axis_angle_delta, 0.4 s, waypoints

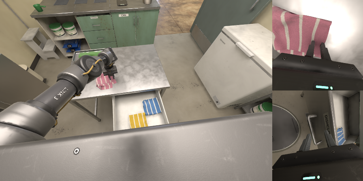R 119 -78 782, 65 28 -71, 74 2 68, 45. L 656 143 855, -1 6 -100, 22 -97 -6, 21. Base. Head -7 60. Camera 116 -8 1535, 49 -6 -87, -12 -99 0

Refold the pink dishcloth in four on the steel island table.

right position: 0.0 0.0 0.0
left position: -0.1 0.4 -0.4; gripper: 1.1
base: 0.0 0.0 0.0
